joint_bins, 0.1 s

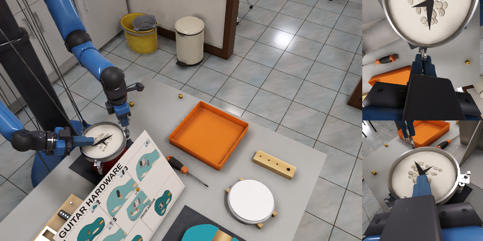R joints -13 13 69 64 -59 -83, 558 70 154, 27 86 -44, 95 -30 0, 0. L joints -1 25 81 0 -106 -100, 583 210 193, 0 0 -100, -98 19 0, 8. Torso joints 830. Base. Camera 1319 -9 1100, -53 34 -78, 57 82 -3

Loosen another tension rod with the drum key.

128 128 128 128 128 128 0 128 127 128 128 129 128 0 128 128 128 128
